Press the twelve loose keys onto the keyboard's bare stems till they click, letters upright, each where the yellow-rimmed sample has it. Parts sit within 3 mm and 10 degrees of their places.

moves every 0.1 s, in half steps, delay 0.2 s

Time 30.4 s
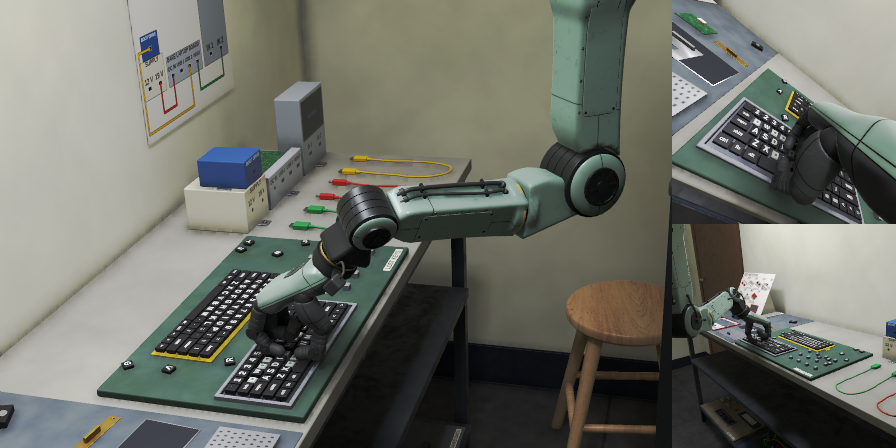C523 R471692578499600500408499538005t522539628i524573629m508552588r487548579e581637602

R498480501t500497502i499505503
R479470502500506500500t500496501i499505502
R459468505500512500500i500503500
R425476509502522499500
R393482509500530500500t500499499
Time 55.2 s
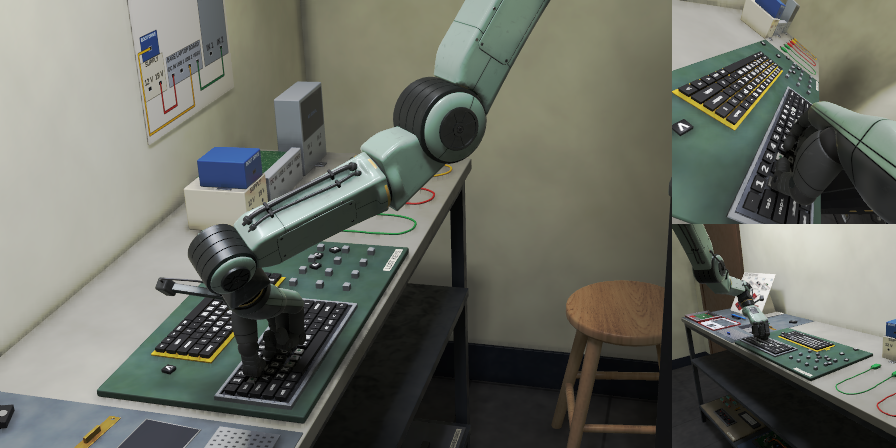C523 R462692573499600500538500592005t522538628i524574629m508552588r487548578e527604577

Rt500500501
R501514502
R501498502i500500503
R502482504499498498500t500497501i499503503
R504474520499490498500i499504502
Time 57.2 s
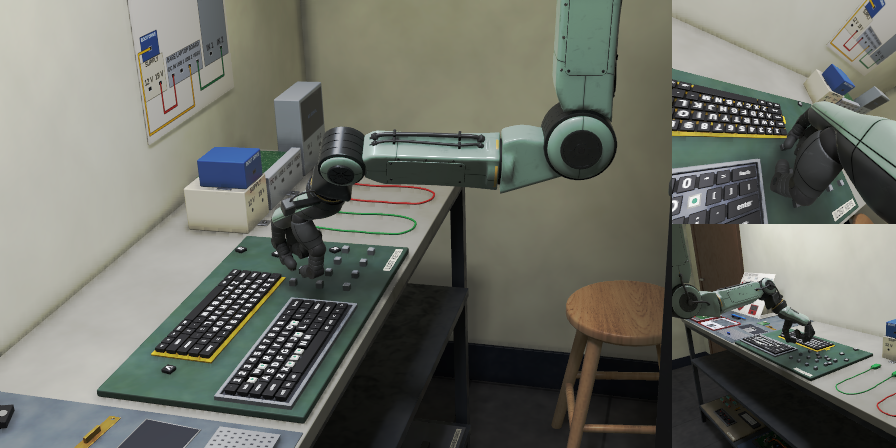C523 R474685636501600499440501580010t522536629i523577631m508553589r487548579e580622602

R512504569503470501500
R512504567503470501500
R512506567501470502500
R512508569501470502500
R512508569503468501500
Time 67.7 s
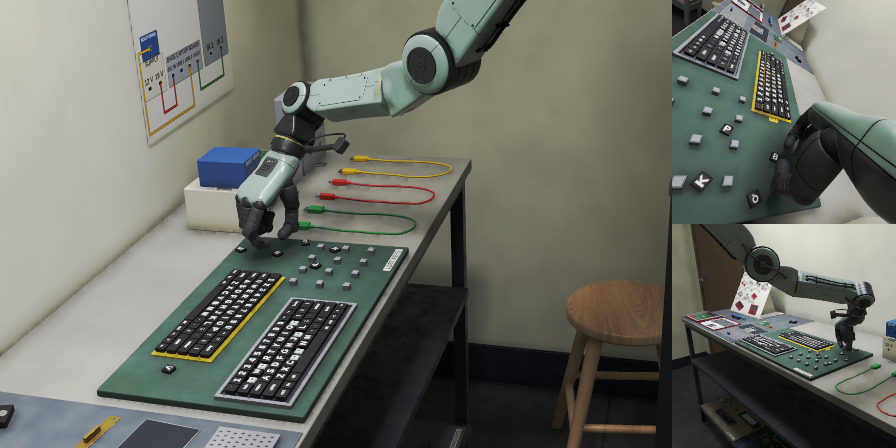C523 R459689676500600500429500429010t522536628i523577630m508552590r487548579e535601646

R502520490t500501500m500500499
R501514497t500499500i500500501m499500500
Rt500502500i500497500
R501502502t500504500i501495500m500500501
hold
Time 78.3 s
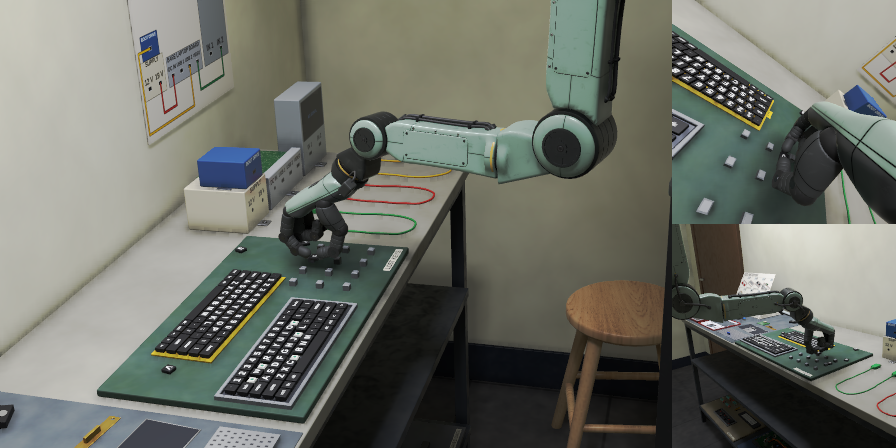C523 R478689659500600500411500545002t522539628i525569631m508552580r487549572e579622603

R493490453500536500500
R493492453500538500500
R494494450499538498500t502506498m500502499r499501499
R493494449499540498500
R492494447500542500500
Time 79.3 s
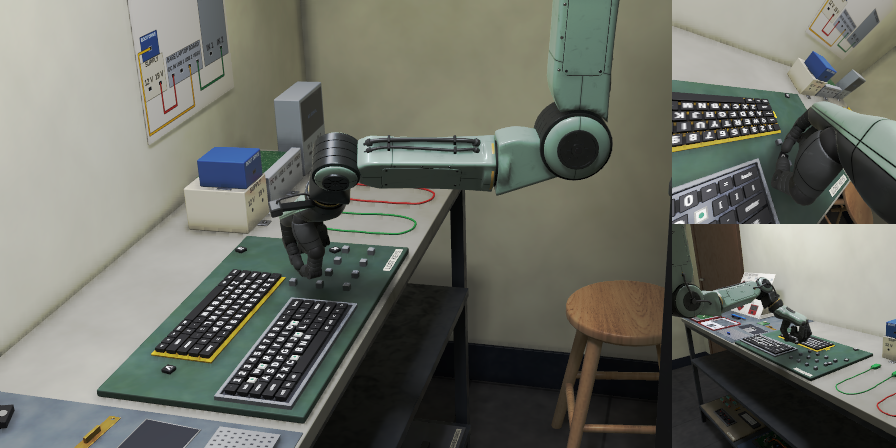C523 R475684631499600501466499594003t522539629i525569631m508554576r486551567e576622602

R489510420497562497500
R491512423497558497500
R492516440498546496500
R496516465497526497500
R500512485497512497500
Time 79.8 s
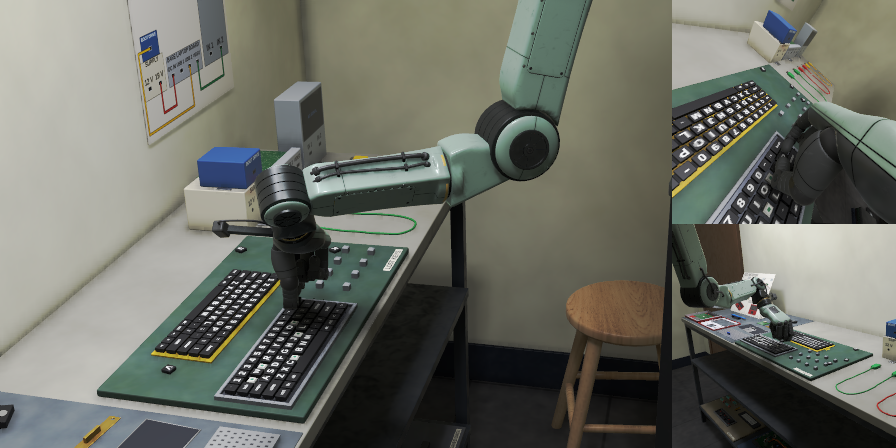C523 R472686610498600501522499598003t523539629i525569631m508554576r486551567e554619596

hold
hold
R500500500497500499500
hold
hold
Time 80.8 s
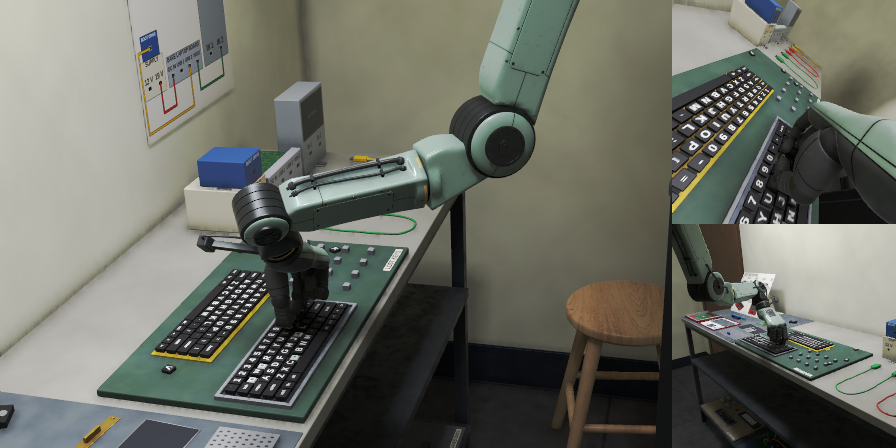C523 R472691605500600500534500594003t523539629i525569631m508554576r486551567e547617594

R500498500t500499500i500501500
R500494500
R499490498t500498500i500501500
R501492482t500497500i499505500m500499504r500499503
R502498469t500499500m500500507r501498507
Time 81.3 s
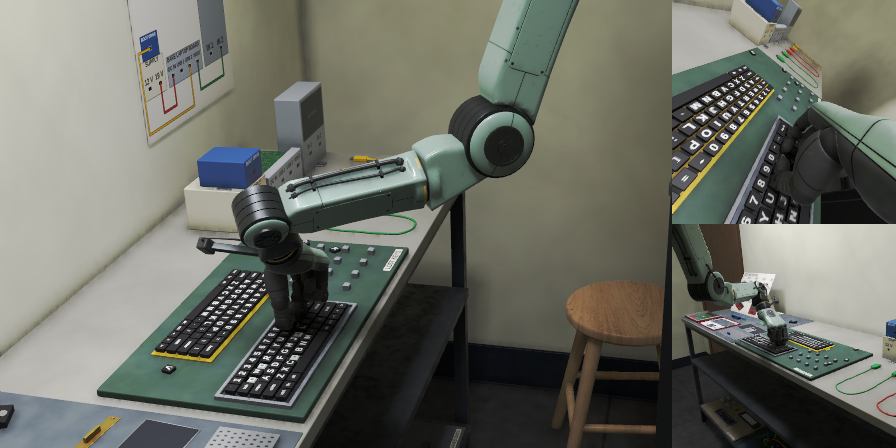C523 R471691605500600500534500594004t522539629i525569631m508554576r486551567e547617594

R499504478t500501500m500500507r501497508
R499510492m500500507r501498508
R500518500m500499506r500499505
R503522501t500501500m500499505r500500504
R502518499
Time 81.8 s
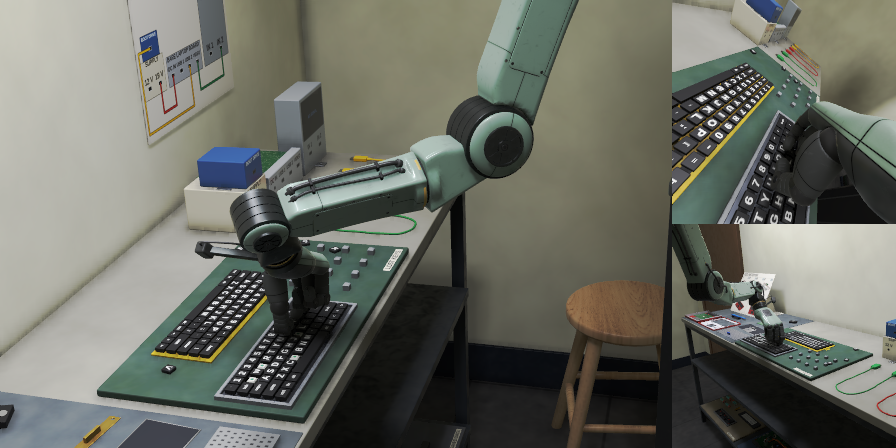C523 R471691600500600500534500594007t522538629i524574631m508554584r487548576e546616592

hold
hold
R500498500
R502482504t500497502i499504503
R502474519500498500500t500497501m500500501
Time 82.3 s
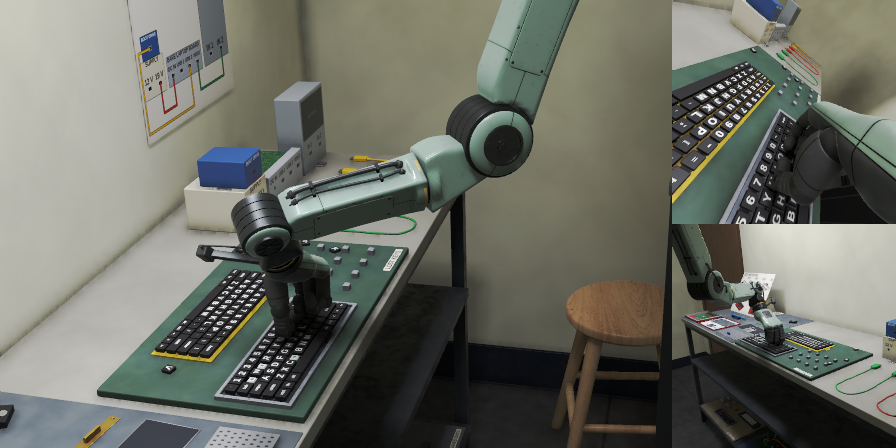C523 R471692601500600501534499594005t522539628i524574629m508553589r487548580e546616592

R503474542500494500500i500502500
R505478576500488500500i500500499
R505482607500486500500
R507488621500484500500t500500499
R506492624500482500500
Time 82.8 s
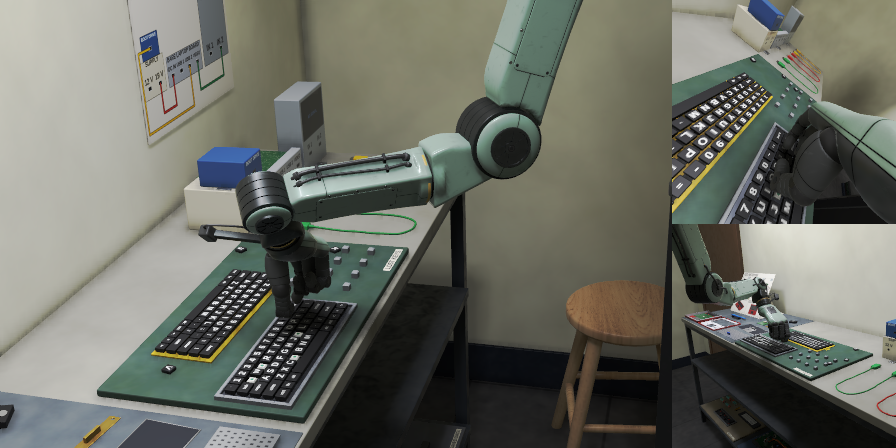C523 R472686610500600500529500596010t522536629i524577631m508553589r487548580e550618596

R505494622503482501500
R507496621503484501500
R507500621503484501500
R505506622503484503500
R505510622503484503500
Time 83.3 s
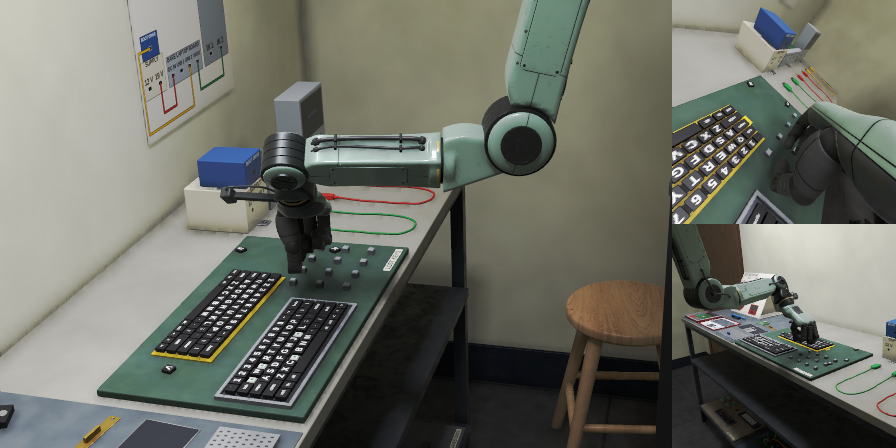C523 R473684643501600499514501599009t522536628i523577631m508553589r487548580e558620604

R506510619503484501500
R506510609503484501500
R506512593503486501500
R503512562
R500512530503496501500
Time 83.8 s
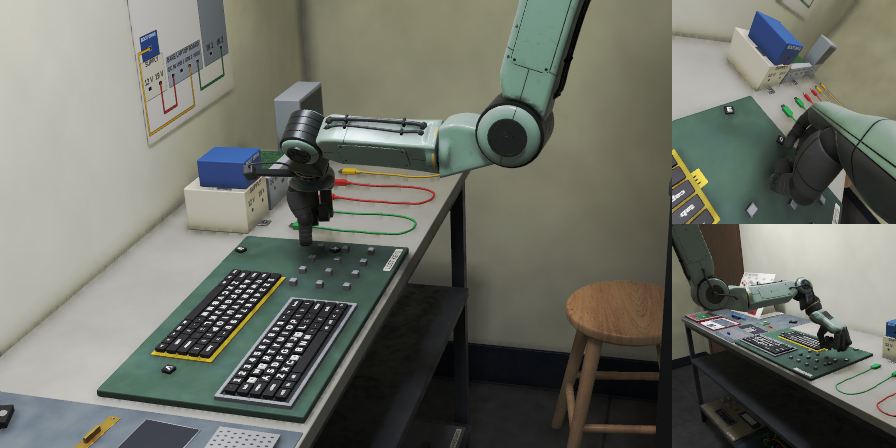C523 R475687676501600498498502600009t522536628i523577631m508553589r487548580e558620612

R498508512
R499502503503500501500
hold
hold
R493512503500502500500
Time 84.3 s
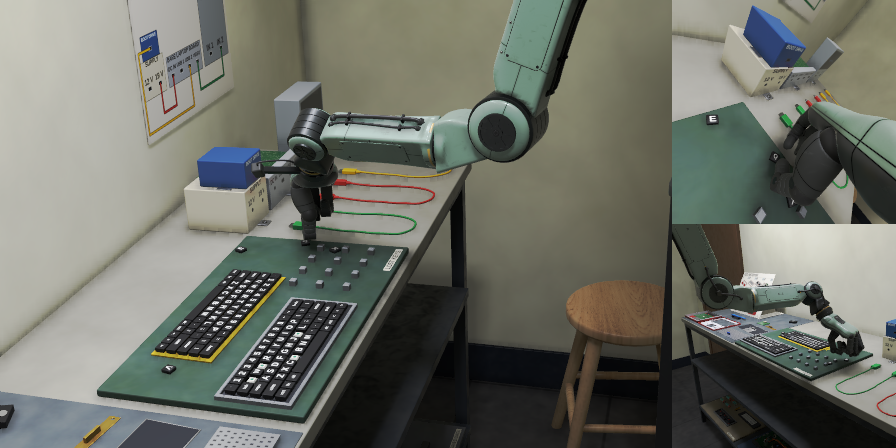C523 R475689685500600499494501600009t522536628i523577631m508553589r487548580e556619615

R488522503500504500500t500501500i500498500
R490522502i500498499
R496518502t500504499i501496498m500500497r500500497
R500508500t500502500i500497500m499500500r499500500
Rt500503501i501496501r500500501
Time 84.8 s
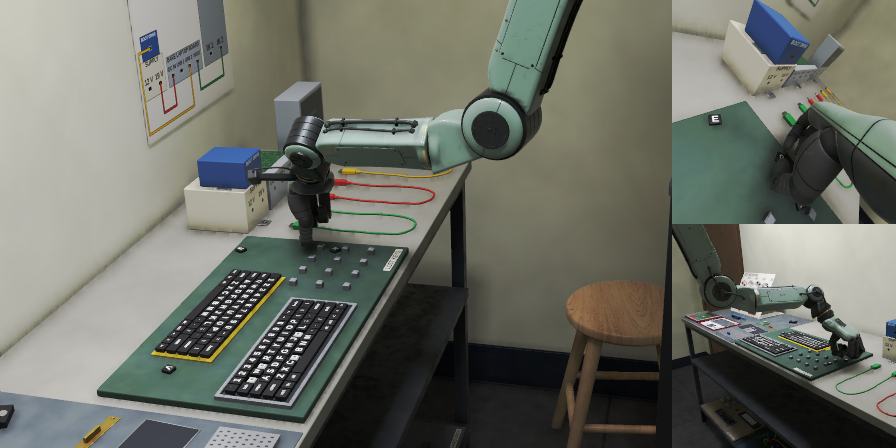C523 R474693685500600500496500600008t522537628i524575631m508553589r487548580e554618616

Rt500502501i500497501m500500502r500500502
Ri501495500
Rt500503500i500495500
Rt500501500i500498500
Rt500502498i500499498m500500499r500500499
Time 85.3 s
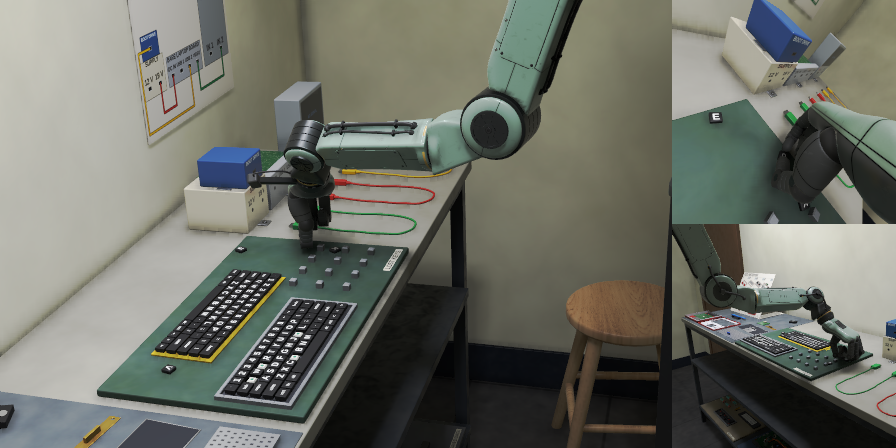C523 R474694685500600500496500600002t522540629i524570631m508553589r487548580e553618616

Rt501504497i501497497m500500497r500500497
Rt501506497i501495497m500499496r500500496
Rm500500496
R500496500i501494498m500500496r500500496
R500490500m500500496
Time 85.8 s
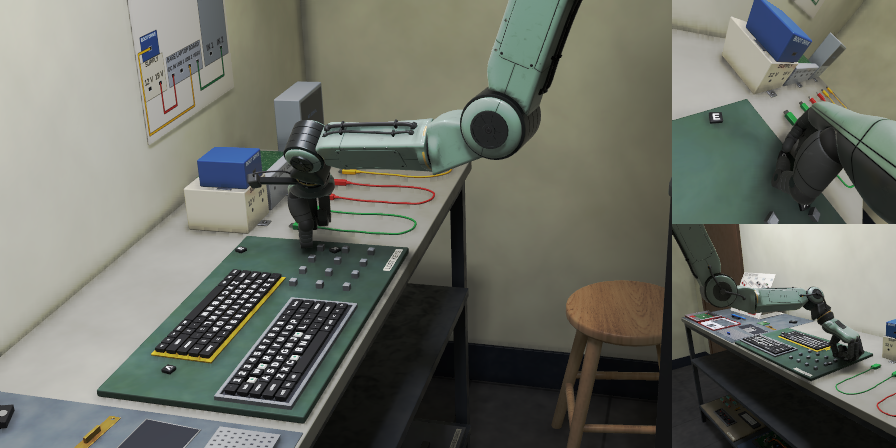C523 R474694685500600500496500600002t523540629i524570630m508553587r487548577e553618616

R500482500i501494497m500500496r500500497
R500476496m500500496r500501497
R498476479500494500500
R493480455500488500500m500500496r500501497
R488484418500478500500
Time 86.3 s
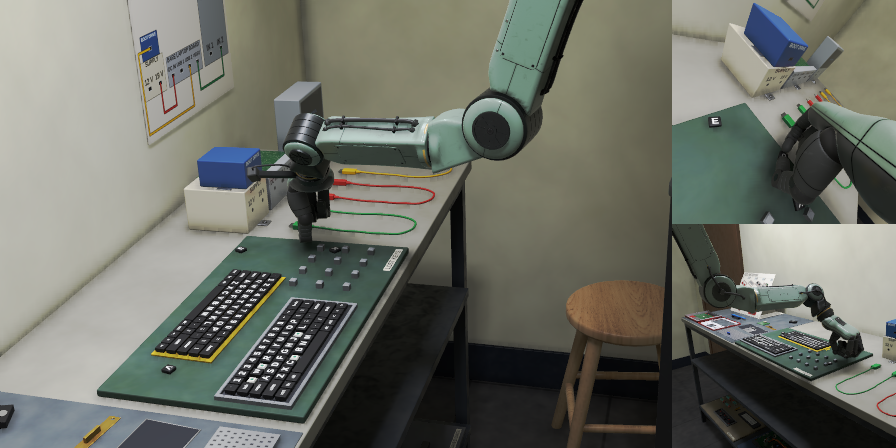C523 R473690685500600500496500600002t523540629i524570631m508553581r487549573e554618615

R483484385500468500500m500501497r500501497
R483488370500464500500
R481490366500464500500
R481492366498464501500r500502499
R482494368497464499500
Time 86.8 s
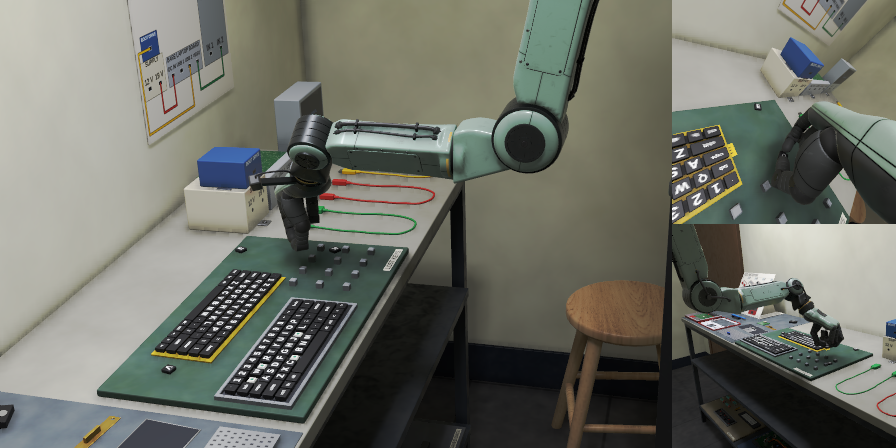C523 R470685661500600501473499596002t523540629i524569631m508553576r487550568e564621607

R482498368497464499500
R481502366496464500500
R481504366496464500500
R479504367497462499500
R479506367498462501500
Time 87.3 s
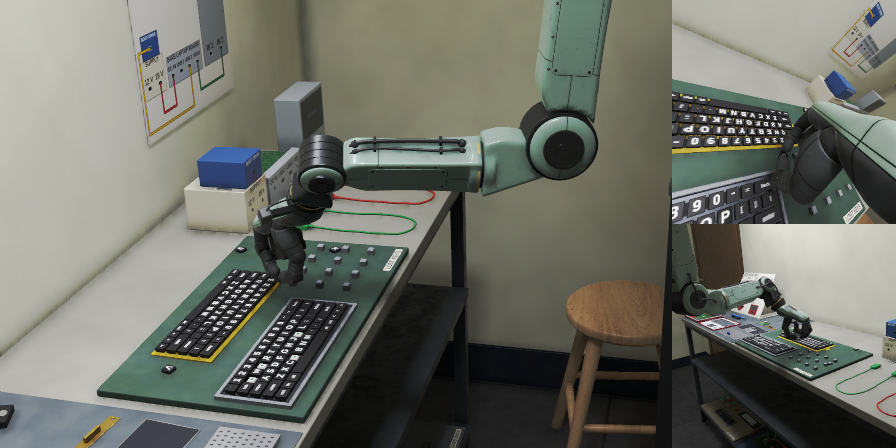C523 R465684624500600501443499582003t523540629i524569631m508554576r487552567e572622602

R479508367496464502500
R481510366496464500500
R482512368497464499500
R482512379497466499500
R485510400497472499500
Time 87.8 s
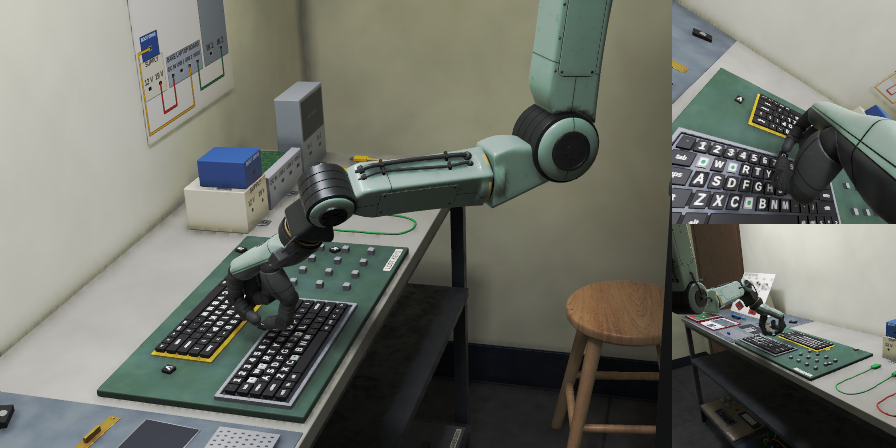C523 R460686588500600501418499558003t523540629i524569631m508554576r487552567e570622599

R488510433496482502500
R494510466496490502500
R499506487
hold
hold
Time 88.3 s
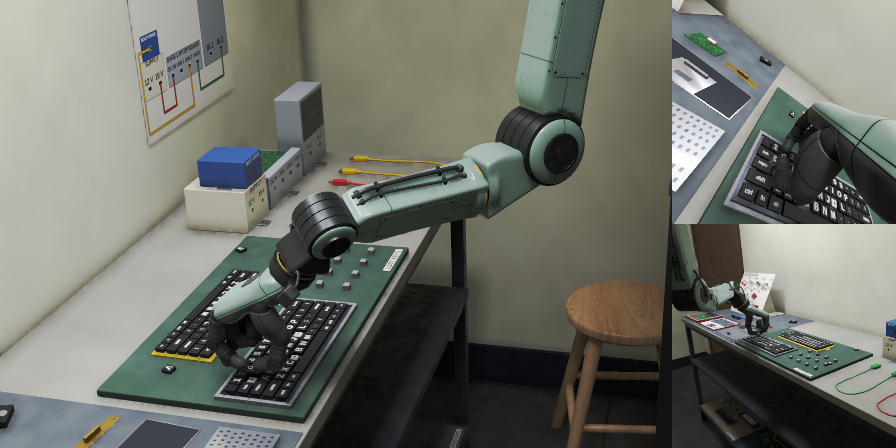C523 R457689565500600501408499539003t523540629i524569631m508554576r487552567e564621594

hold
R498510501
R498518501
R500514500
R500506500t500505498i501496498
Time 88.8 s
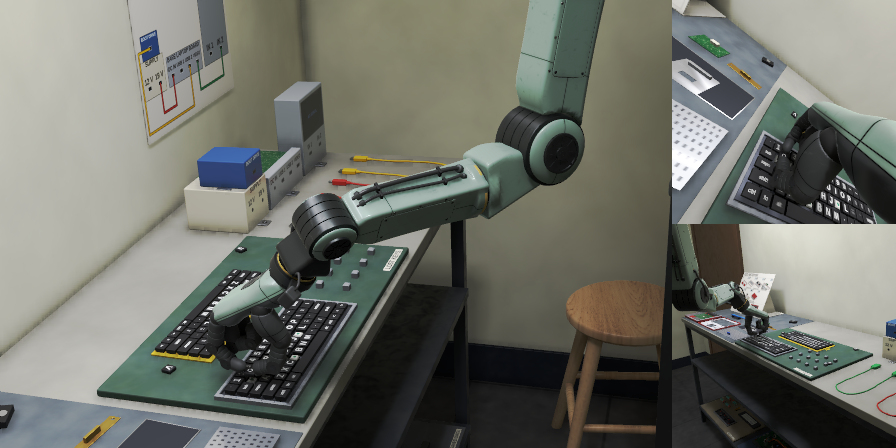C523 R457690565500600500408500538003t523540629i524569631m508554576r487552567e564621594

Rt500502499i500498499
R500498500t500499500i500501500
R500494500
R504490500t500498500i500502500
R517492499t500498500i499504500m500499504r500498503
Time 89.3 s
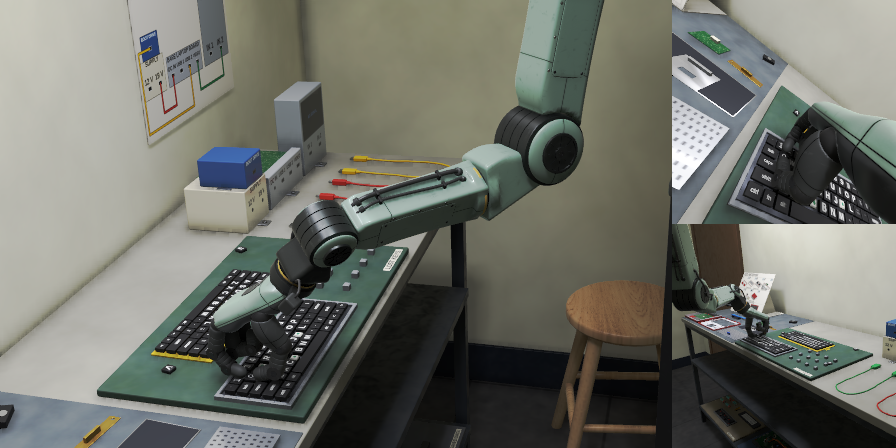C523 R457691565500600500408500538003t522540629i524569631m508554576r487552567e564621594

R530498498t500499500m500499508r500497507
R523504499m500498509r500497508
R508510499t500501500i500501500m500500507r500498508
R500518500m500500506r500499506
R500522500m500500503
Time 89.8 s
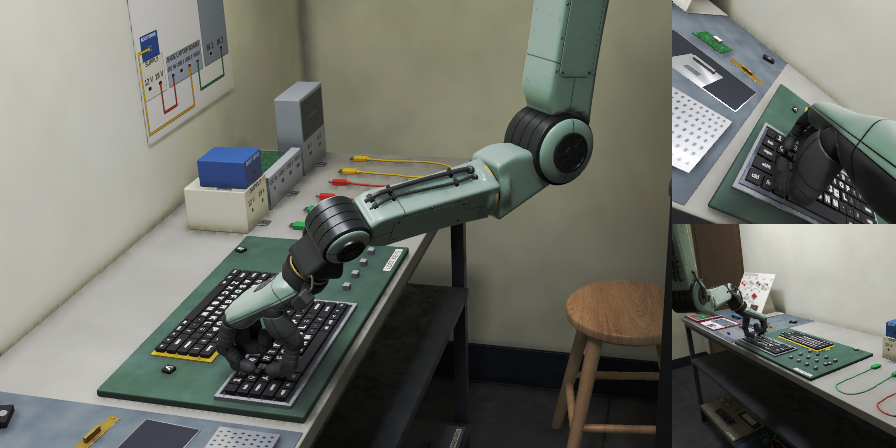C523 R462690564499600500408499538006t522538629i524574631m508552583r487549573e568622596

R502518499m500500503
hold
hold
R501498502i500501502
R499482503t500497501i499504502
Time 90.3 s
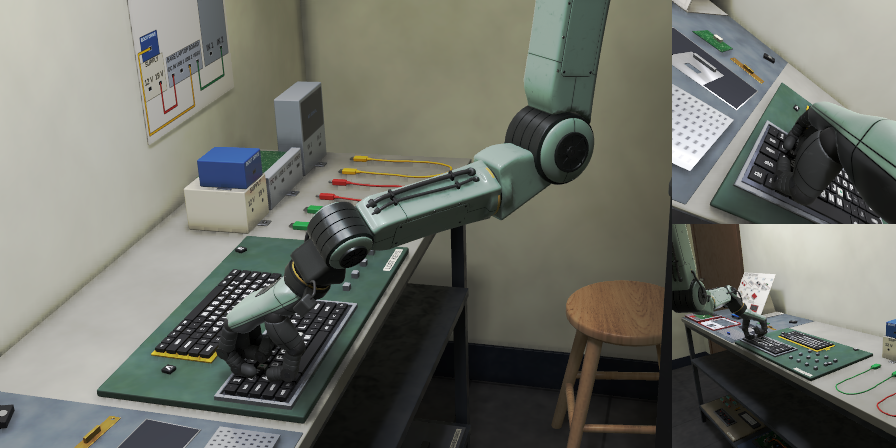C523 R461692564499600500408499538005t522539628i524574629m508552589r487548579e567621595

R483472507501502497500
R467472514500506500500
R439478526500510500500i500500499
R417488536500514500500
R404494540500516500500
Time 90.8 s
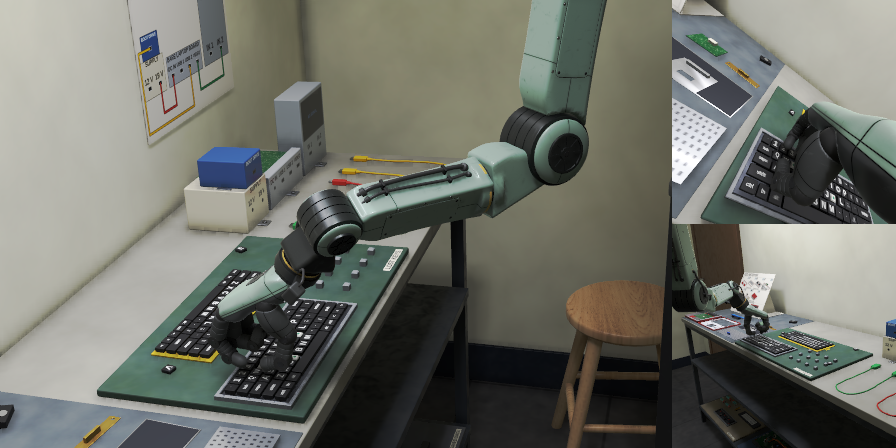C523 R458687566500600500408500540009t522536629i523577631m508552590r487548579e565621595

R404502540502516499500
R413506536502514499500
R428508531501512502500
R455512522501508502500
R478514510501504502500
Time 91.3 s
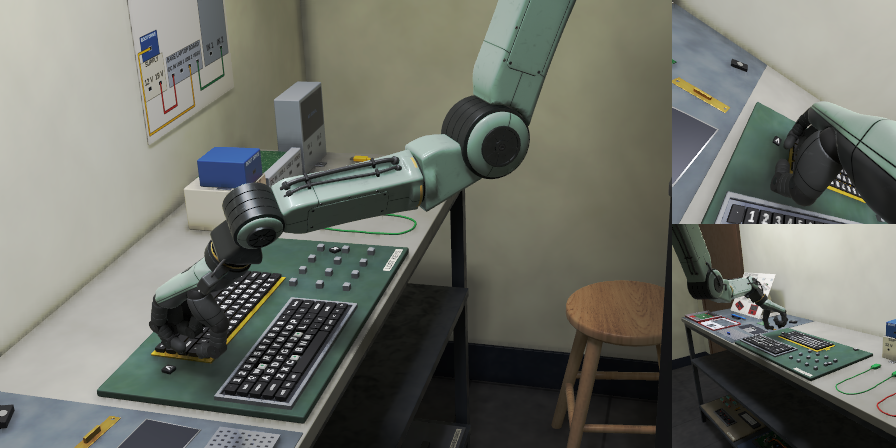C523 R434687576501600500415501552009t522536629i523577630m508552590r487548579e542614590

R493508503
hold
hold
hold
R494512496
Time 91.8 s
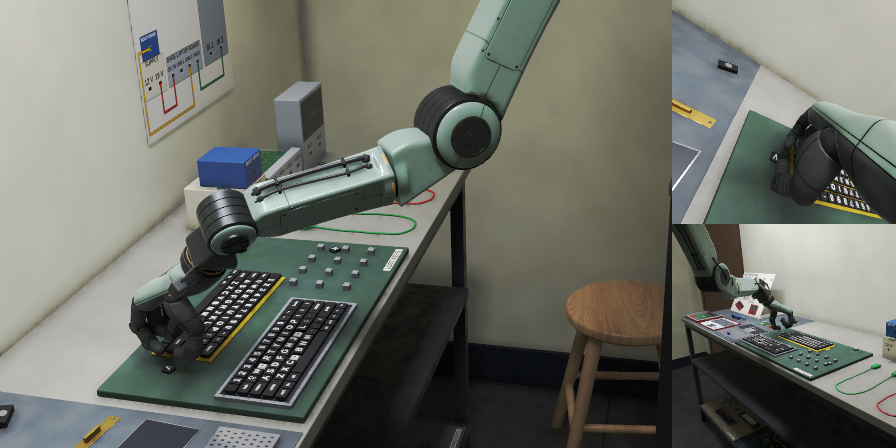C523 R427689579500600500417500556009t522536629i523577630m508552590r487548579e535611589

R489524494t500502500i500499500
R491522495t500502499i500498499
R497516499t500501500i500499500
R500508500t500504500i500496500
Ri500496501
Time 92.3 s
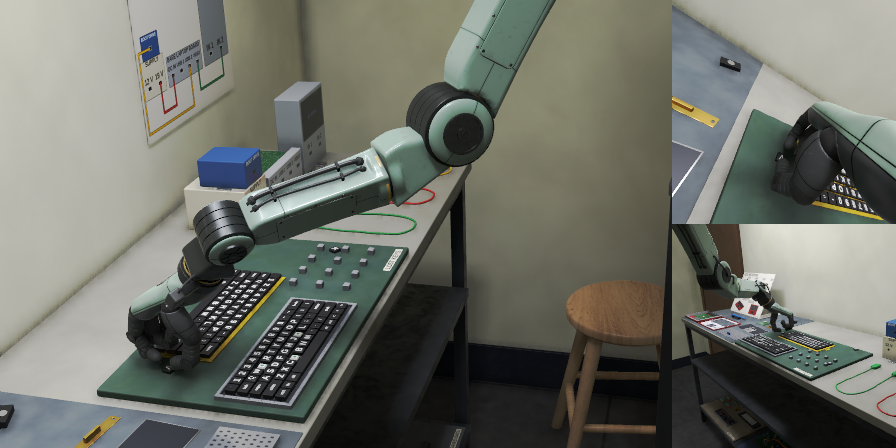C523 R425693578500600500417500556008t522537629i524576630m508552590r487548579e532609588

Ri500495500
Ri500495500
Rt500502500i500495500
Rt500499500i500499500
Rt501501498i501498498m500500499r500500499
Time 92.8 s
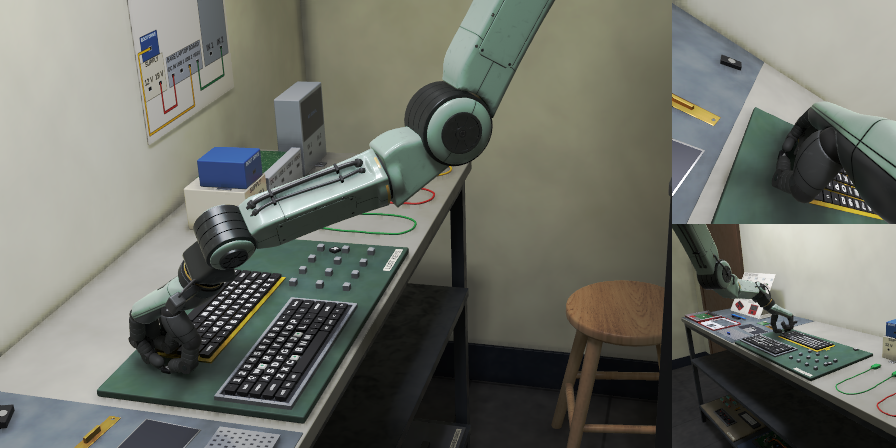C523 R425694578500600500417500556002t522541629i524571631m508552590r487548579e531609588

Rt501504497i501496497m500500496r500500496
Rt501505497
Rt501507498i501494498m500500496r500500496
R500496500m500500496r500500497
R500490500m500500496r500500497
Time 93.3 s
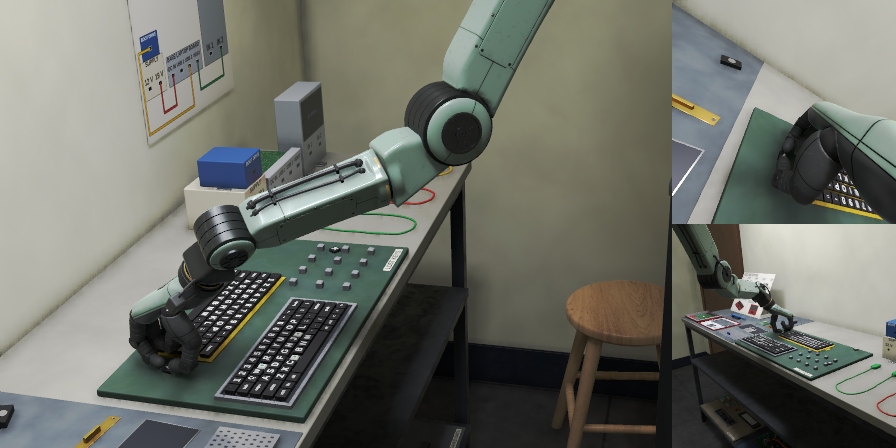C523 R425694578500600500417500556002t522540628i525570630m508552586r487548576e531609588

R500482500i501494497m500500496r500501497
R500476500500496500500m500500496r500501497
R506480499500488500500
R513486501500478500500m500500496r500501497
R518488501500464500500
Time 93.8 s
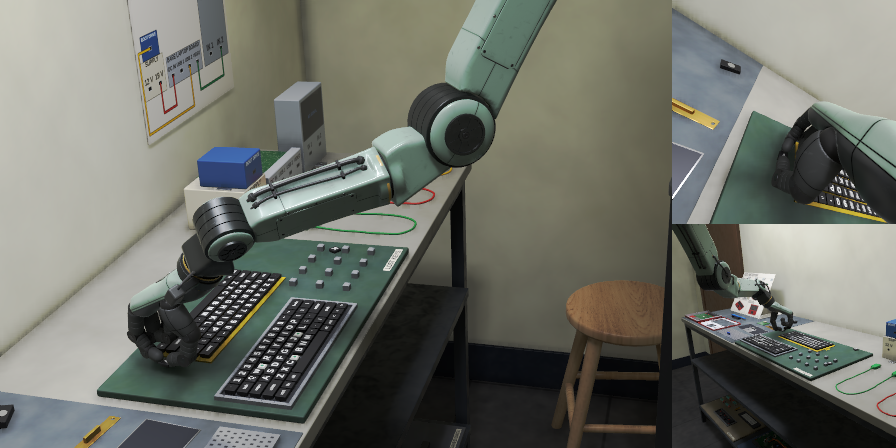C523 R425690578500600500416500555001t523540629i525570631m508552581r487549572e533610588

R524492500500452500500
R526494500498448501500m500502499r500502498
R524494500498448501500
R522492501500450500500
R524494500500452500500
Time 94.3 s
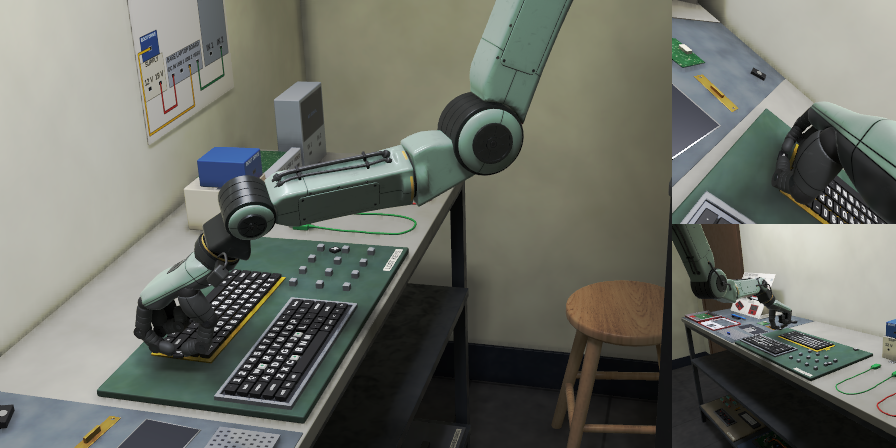C523 R431687578500600500402500521002t523540629i525570631m508553576r487550568e544616594

R523496499497452499500
R524496500497452499500
R524496500500450500500
R524496500499448498500
R524498500499448498500
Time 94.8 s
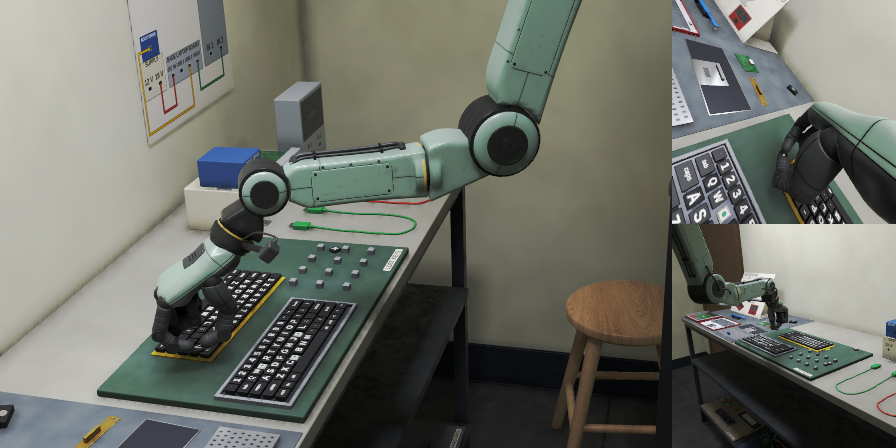C523 R437686578500600500403500475002t523540629i525570631m508554576r487552567e550618599

R526498500499444498500
R530498498499440498500
R530498500499436498500
R533500501498432496500
R535502500498430496500
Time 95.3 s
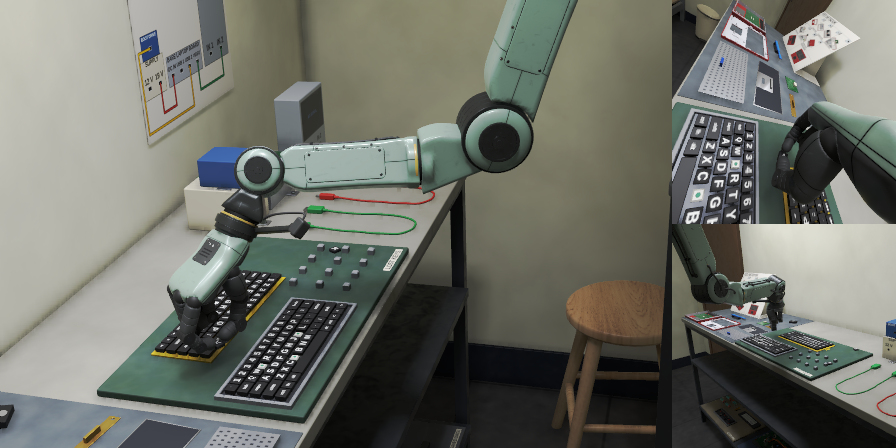C523 R445685578499600501429500429002t523540629i525570631m508554576r487552567e548618602

R535502500499430498500
R535504500501430497500
R535504500500428496500
R534504498500428496500
R534504498501428497500
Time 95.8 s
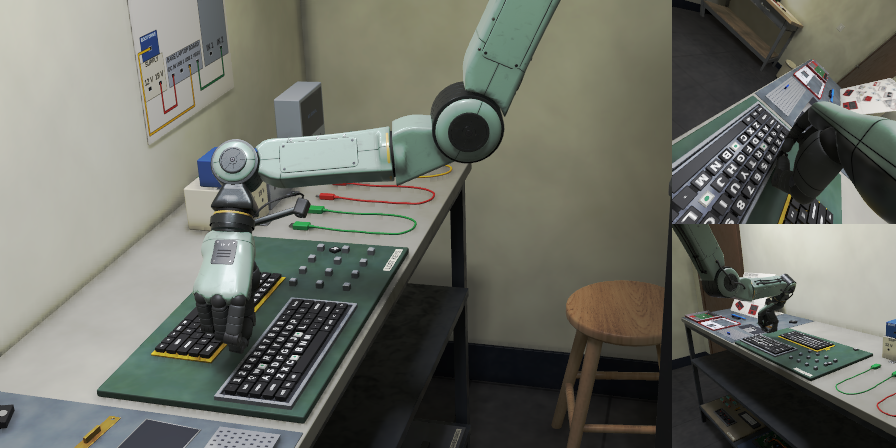C523 R454685578498600500488500401002t523540629i525570631m508554576r487552567e538614604

R535506500501428497500
R535506500503430497500
R537506499503430497500
R537506499501428497500
R532506499501434497500
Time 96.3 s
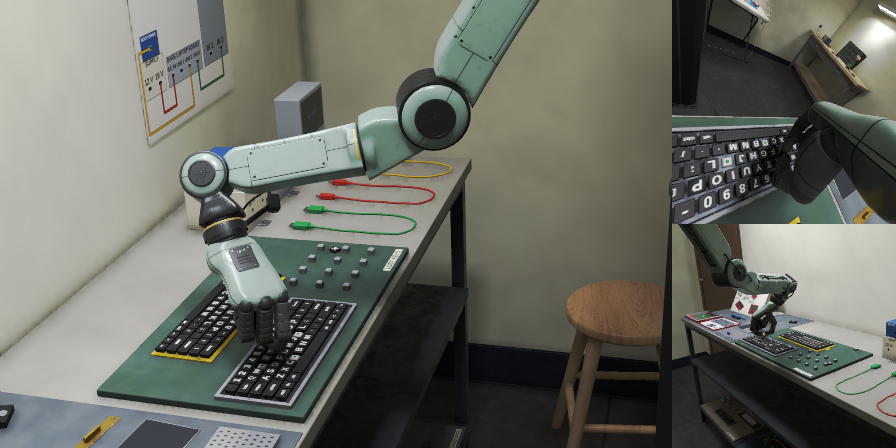C523 R463687577499600499553500415002t523540629i525570631m508554576r487552567e527607602

R530506500503442497500
R522506501504456498500
R513506501504474498500
R506504499502490499500
hold
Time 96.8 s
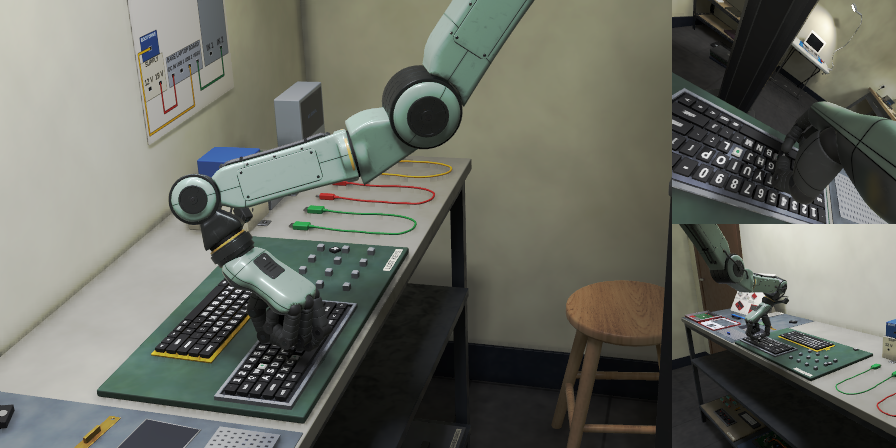C523 R472688577499600499590500457002t523540629i525570631m508554576r487552567e523605596

hold
R500502500
R500510500
R500516500
R500512500
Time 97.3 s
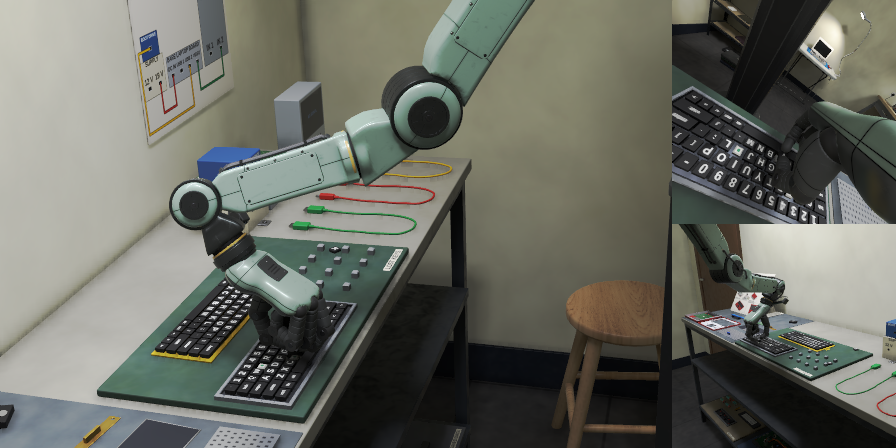C523 R472689577500600500592500461002t523540629i525570631m508554576r487552567e523605595

R500506500t500505498i500495498
R500502500t500502499i500498499
R500500500t500500499i500501501
R500494500t500499500
R496490500i500502501
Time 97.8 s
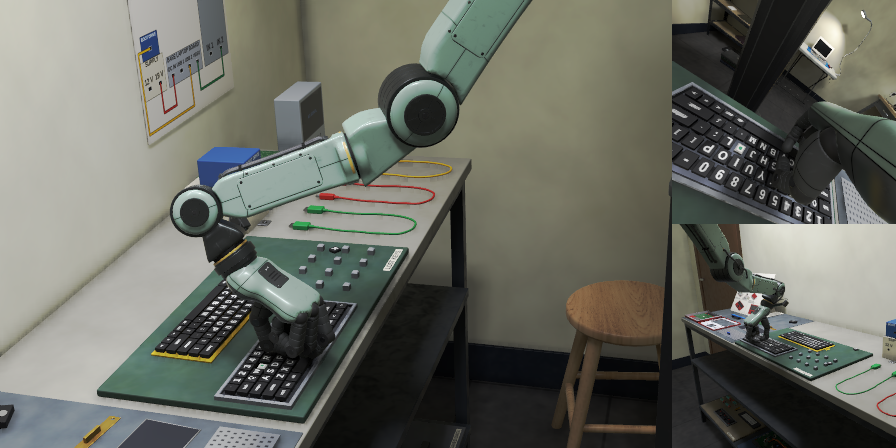C523 R472692577500600500592500461003t522540629i524569631m508554576r487552567e522604595

R483492501t500498500i500504499m500499502r500499502
R471496504i499504499m500499506r500498506
R477504503m500498509
R492510501m500499509r500499506
R500518500t500501500m499500507r500499506
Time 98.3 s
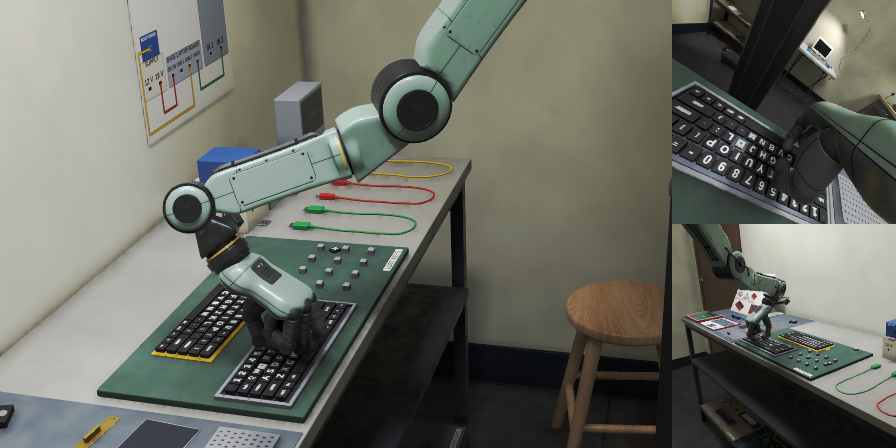C523 R469690577500600500592500461006t522538629i524573631m508553578r487551569e518601594

R503522501r500499506
R503520501i500500501r500499504
Rm500500501
Ri500499503
hold
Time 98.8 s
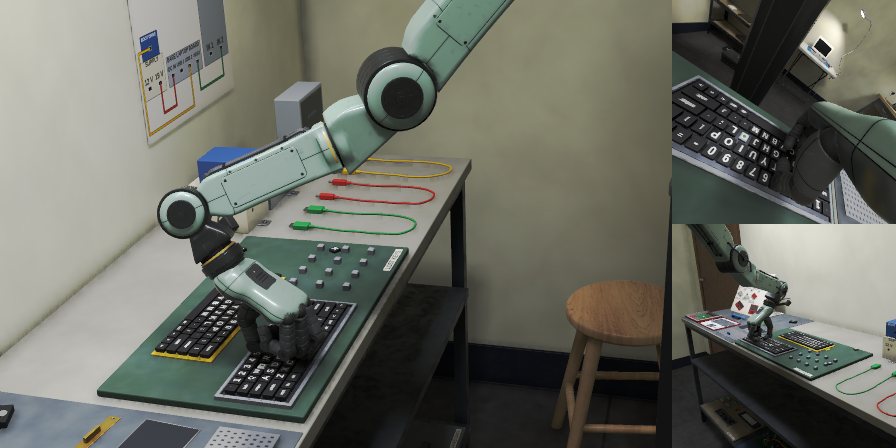C523 R468692578499600500592500461006t522538628i524574629m508552588r487549579e514597594

R503516501500498500500
R503500501
R502484504500502500500t500498501i499503503
R500476520500510500500t500497500i499505502
R501476543500520500500i499504499m500500501
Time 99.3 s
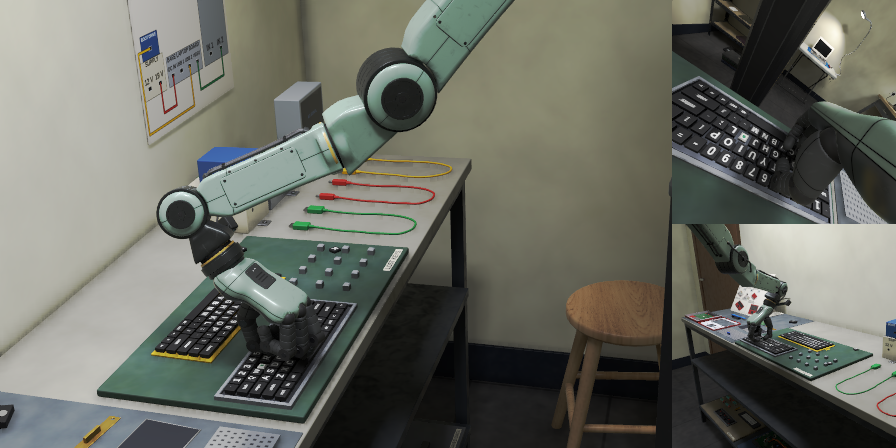C523 R468692578500600500592500462006t522538629i524573631m508552589r487548579e515599594

R504480579500540500500r500500501
R502484610500556500500
R504488625500562500500i500500499
R507492626500564500500
R513494625500564500500
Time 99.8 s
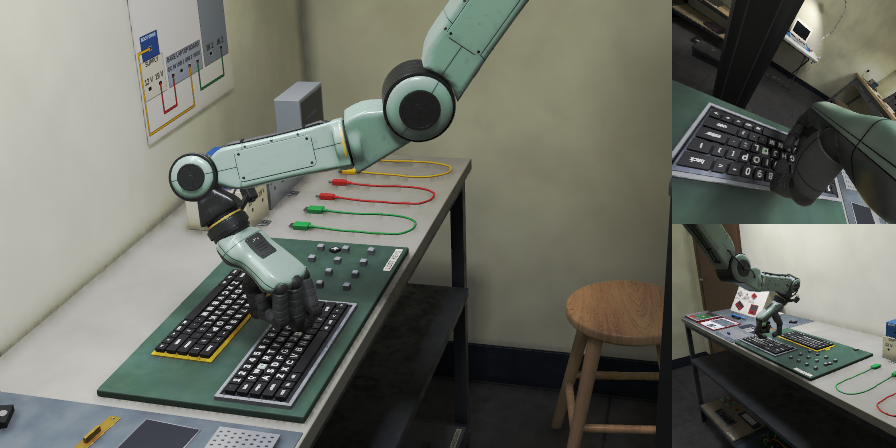C523 R468686594500600500578500437011t522535629i523578631m508552590r487548580e523605605

R517496625500564500500
R519500625500564500500
R521502624502564499500
R527504623502562499500
R531508622503562501500
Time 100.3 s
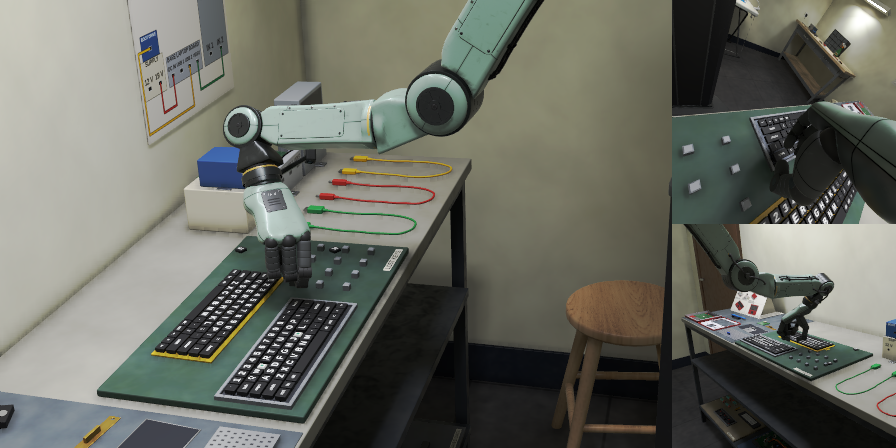C523 R471684629500600499526499404011t522535629i523578630m508552590r487548580e535609623

R535510620503564501500
R538510619502562499500
R537512606502556499500
R532512589503548501500
R521512558504530500500
